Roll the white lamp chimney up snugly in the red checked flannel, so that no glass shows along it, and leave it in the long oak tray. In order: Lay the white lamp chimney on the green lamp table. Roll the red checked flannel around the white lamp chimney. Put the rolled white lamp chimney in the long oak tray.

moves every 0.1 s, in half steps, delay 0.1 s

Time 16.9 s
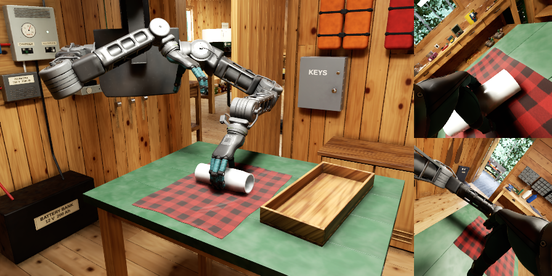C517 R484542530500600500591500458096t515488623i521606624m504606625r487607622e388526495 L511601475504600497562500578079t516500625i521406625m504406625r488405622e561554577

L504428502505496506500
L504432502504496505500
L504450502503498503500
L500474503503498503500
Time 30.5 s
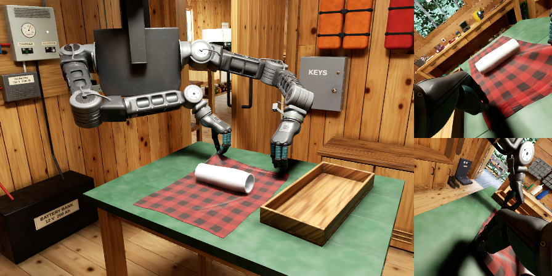C517 R510598526501600499591499459000t513538626i522547625m504549626r488547622e400552507 L556596489500600500560500580000t515460625i521446626m504445625r487444622e571536595

L509498511r500490499
L505500506r500495500
hold
hold
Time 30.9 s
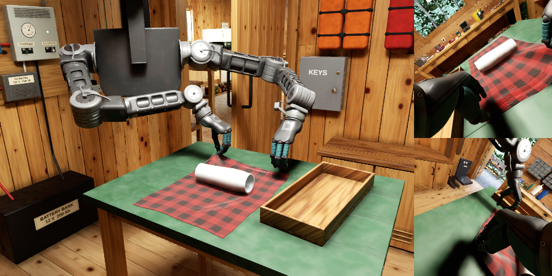C517 R510598526501600500591499459000t513538626i522547625m504549626r488547622e400552507 L558596491500600500560500580033t515477625i521429625m504429625r487429621e571534597

hold
L498514501
L498528501
R500500500 L497538503
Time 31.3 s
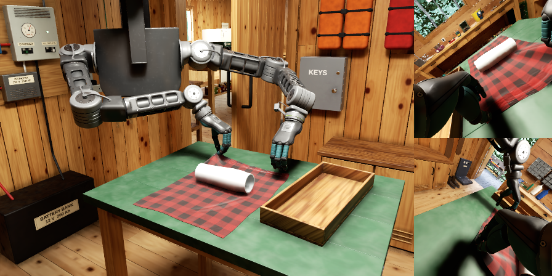C517 R510598526501600499591499459000t513538626i522547625m504549626r488547622e400551507 L557598492500600500560500580034t515477625i521429625m504428625r487428622e571534597

L498538501
L498532501
L500520500
hold
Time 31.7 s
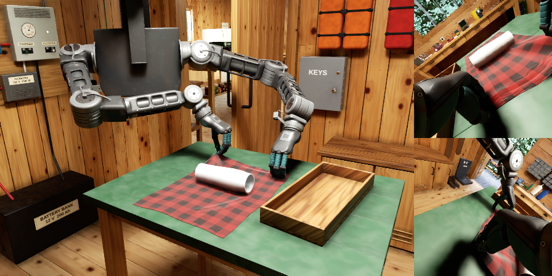C517 R510598526501600499591499459000t513538626i522547625m504549626r488547622e400551507 L557605492500600500560500580034t515478625i521429625m504428625r487428622e570537597

hold
Lt499500499
hold
Lt499494499i500504500m500505500r500505500
L497506500t499495500
L496506498r500505500
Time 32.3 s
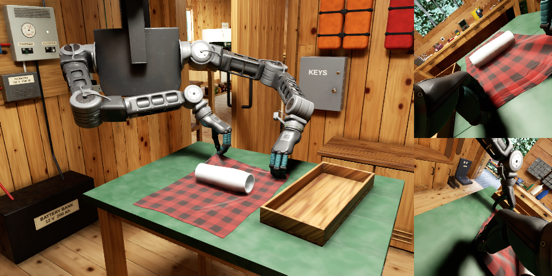C517 R510598525501600499591499459000t513538626i522547625m504549626r488547622e400551507 L557605491500600500560500580033t515477624i521429625m504429625r487429622e570538597

L496506498t500497500i500504500m500504500r500505500
L496506498t500496500m500504500r500505500
L495508497i500504500m500505500r500505500
L495508497t500495500i500504500m500505500r500505500
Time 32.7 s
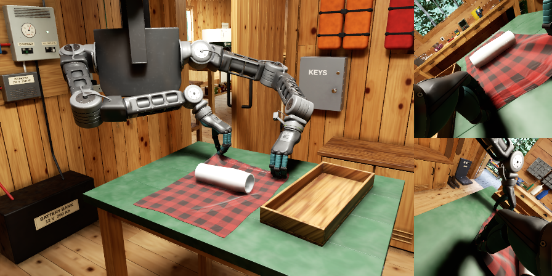C517 R510598526501600499591499459000t513538626i522547625m504549626r488547622e400551507 L557605491500600500560500580024t515474625i521434625m504435625r487437622e570538596

L495508497t500494499m500505500r500505500
L492508496t500493499i500504500m500505500r500506500
L492508496t500493499i500504500m500505500r500506500
L492506496t500494500m500505500r500506500
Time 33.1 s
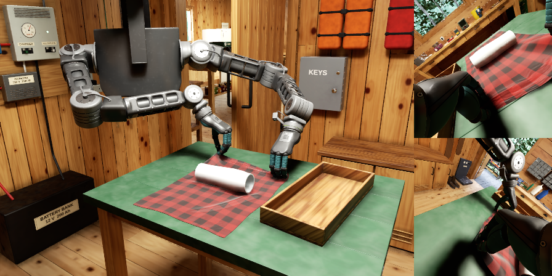C517 R510598525501600499591499459000t513538626i522547625m504549626r488547622e400551507 L556605490500600500560500580017t515472624i521439625m504442625r487443622e570539595

L492506496t500495500i500503500m500505500r500506500
Lt500494500i500503500m500505500r500506500
L495508497t500492499i500504500m500505500r500505500
L493508495t500492499i500504500m500505500
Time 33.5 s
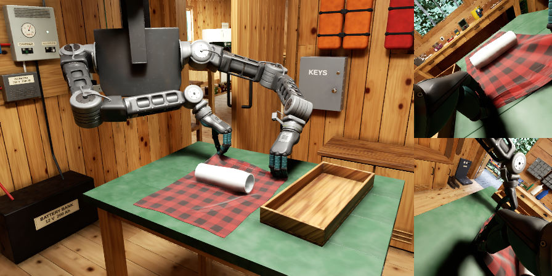C517 R510598526501600499591499459000t513538626i522547625m504549626r488547622e400551507 L555605489500600500560500580009t515469625i521443625m504447625r487450622e569540594

Lt500492499i500504500m500505500
L494506499t500493499i500504500
L496498501t500493499i500504500
L497488500t500493500i500504500
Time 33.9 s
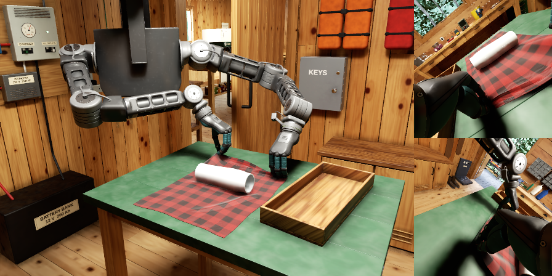C517 R510598525501600499591499459000t513538626i522547625m504549626r488547622e400551507 L555605488500600500560500580000t515464625i522447625m504452625r487453622e569541594

L497474497t500493499i499505499
L497462497t500496499i499502499m501502499
L497464497t500489497i499506498m501504498
L499474498t501484494i499509497m501506497
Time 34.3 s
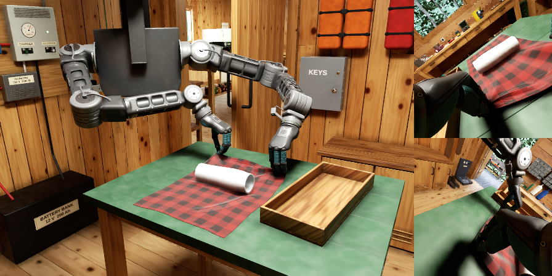C517 R510598525501600499591499459000t513538626i522547625m504549626r488547622e400551507 L554599488500600500560500580000t515463626i521448626m504451626r487453622e570539594

Lt501481493i499511496m501507497
L500496500
hold
hold
R495488494e493500498 L494490492
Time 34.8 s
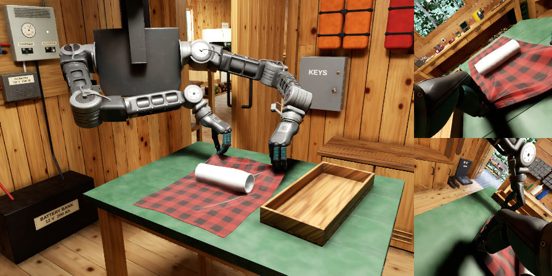C517 R510598526501600499591499459000t513538626i522547625m504549626r488547622e400551507 L554596488500600500560500580000t515463625i521449626m505451626r487453622e570538594

R489472483e488494492 L488476482
R479452471e478476479 L478456469
R472434461e473444463 L470440460
R465424453e466436461 L464432452
